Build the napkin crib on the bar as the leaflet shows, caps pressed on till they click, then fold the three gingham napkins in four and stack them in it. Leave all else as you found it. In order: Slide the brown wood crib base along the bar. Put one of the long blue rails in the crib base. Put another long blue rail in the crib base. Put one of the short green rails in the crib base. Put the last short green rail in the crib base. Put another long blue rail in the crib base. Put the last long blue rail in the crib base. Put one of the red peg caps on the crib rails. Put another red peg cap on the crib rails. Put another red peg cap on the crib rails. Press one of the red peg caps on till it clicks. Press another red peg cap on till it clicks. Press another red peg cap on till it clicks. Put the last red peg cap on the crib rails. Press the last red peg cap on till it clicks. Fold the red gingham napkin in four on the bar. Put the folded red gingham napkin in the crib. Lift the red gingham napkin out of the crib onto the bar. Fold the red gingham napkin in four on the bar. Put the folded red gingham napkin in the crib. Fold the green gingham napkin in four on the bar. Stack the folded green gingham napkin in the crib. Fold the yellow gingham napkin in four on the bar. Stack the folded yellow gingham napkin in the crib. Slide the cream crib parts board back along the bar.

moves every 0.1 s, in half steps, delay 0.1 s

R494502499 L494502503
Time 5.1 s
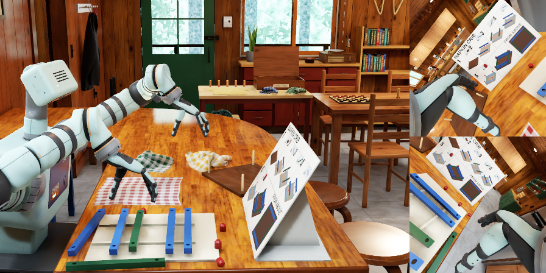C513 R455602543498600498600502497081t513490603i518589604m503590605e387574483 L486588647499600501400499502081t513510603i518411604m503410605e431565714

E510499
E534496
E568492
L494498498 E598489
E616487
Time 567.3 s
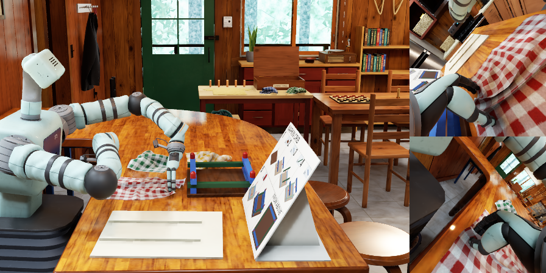C513 R414643684500600501503499600012t513531602i517555604m504556604e419606589 L469642682500600499499501600063t513498606i518422606m504423606e422584764

R494504501t500496501 L490502497
Rt500497501i500503501 L490504497m500499500
Rt500497501 Lt500501500
Rt500497501
R494504501i500502501m500501501 Lt500501500
L490502499
Ri500502501
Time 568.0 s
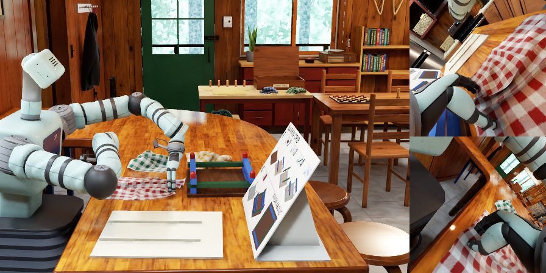C513 R414643684500600501503499600017t513527604i517557605m504557605e419606589 L469643682500600499499501600068t512501605i518420605m504422606e422584764

L490504497
hold
R494504501 L490502499
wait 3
L490504499
hold
hold
R494496503 L490496497
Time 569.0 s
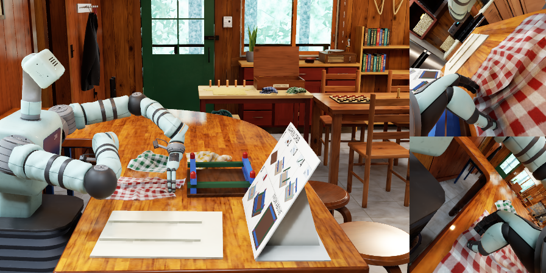C513 R414643684500600501503499600019t513526604i517558605m504557605e419605589 L469643682500600499499501600069t512502605i518419605m504421605e422584764

R494488503 L490488497
R496478501498500498500t500494501i501500500m500501500 L488478497502502498500
R494470501t500489501i500505500m500507500 L486472496t500505500i500495500m500493500
R492468501t500487500i500508500m500509500 L486468496502502500500
R494470501i500507500 L484470496
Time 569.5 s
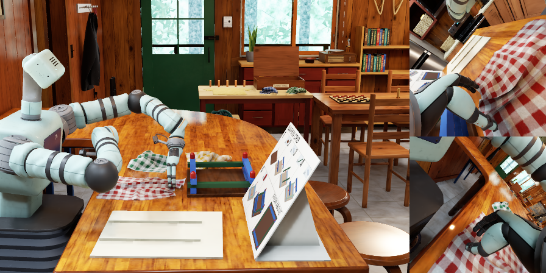C513 R414637684500600500503500600029t513519605i518561606m504561605e420601589 L469637682501600500499500600075t512505605i518416606m504418606e422582764

R496478501498500500500 L486478496
R496486501 L488488497
L488496497
R494498503
R494500503
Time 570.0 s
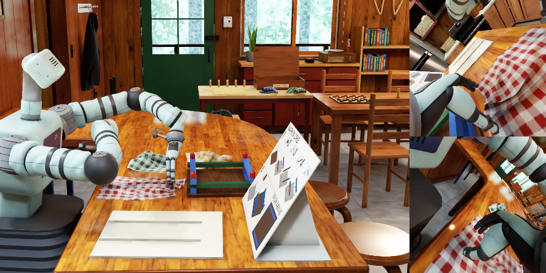C513 R414633683500600499503501600042t513512604i518567606m504566605e420596589 L468633682500600500499500600079t512506604i518414605m504415606e421579764

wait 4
R494502503
hold
hold
R494500497t500503500i500497500m500497500 L487502492t500497500i500501500m500502500
R493502491t500509500i500491500m500491500 L486502486t500491500i500507500m500508500
R494502483t500512500i500488500m500488500 L486502480502500500500t500488500i500511500m500511500
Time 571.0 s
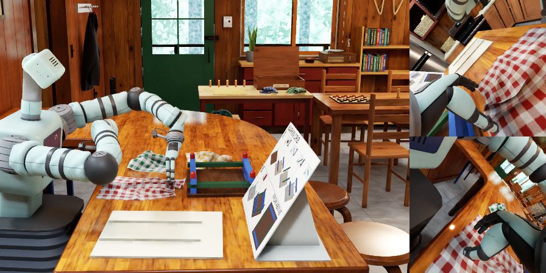C513 R414633683500600499503501600039t513513604i518565606m504565605e420596589 L468633681500600500499500600077t512505605i518416606m504416606e421579763

R495502479t500511500i500489500m500489500 L487502476t500489500i500510500m500511500
R493502477t500506499i500495499m500498499 L487502476t500489500i500510500m500512500
R493502477t500499500i500497500m500498500 L487502476500500498500t500488500i500510500m500512500
R495502479t500501500i500499500 L489502476500498498500t500488500i500510500m500512500
R495502479t501508498i500492498m500495499 L489504476t500489500i500511500m500513500
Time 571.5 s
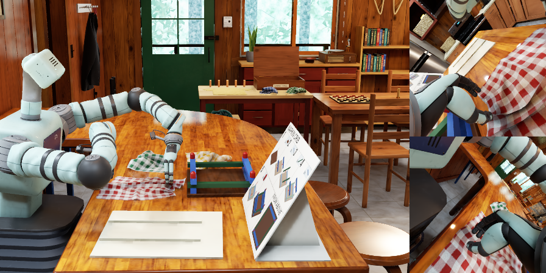C513 R414633676500600500503500600018t513524604i518554605m504555605e416596582 L467633675500600501498499600041t512487605i517432606m504434606e423579760

R493502479t500501500i500499500m500498500 L487504478t500490500i500513500m500512500e518524454
R493502479t500503499i500498499m500498499 L489502478500498500500t500494500i500507500m500506500
R495502479t501509497i499494498m500496499 L489500476t500496500i500507500m500504500
R495502479t500499500i500501500m500501500 L489504476t501498499i500504499m500502499
R494504481t500504499i500498499m500499499 L489506478t501490497i500509497m500505498
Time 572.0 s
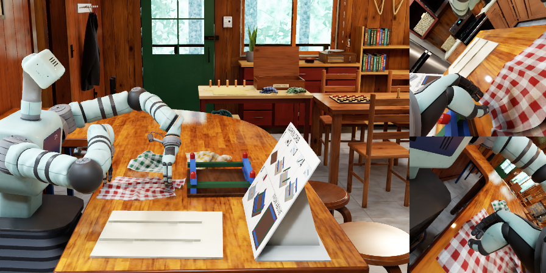C513 R413633670500600500503500600004t514531602i517547604m504550604e412596575 L466633669500600500497500600018t512476605i517446606m504446606e424577755

R494508481t499494503i501506502m500503501 L488510480t500498500i500501500m500501500
R494514485t499496502 L490514487500498498500
R495518489 L491518489m500498501
R495520493 L491520493
R495522495 L492522497
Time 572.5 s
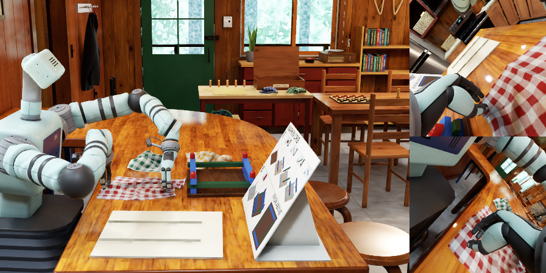C513 R413637664500600500503500600013t513527604i518552605m504552605e408598569 L466637664500600500496500600013t513474605i517448606m504448606e425579751

R496522499 L492520499
R496520501 L492516499
R496514501 L492512499
R496508503 L492508499
R494506503
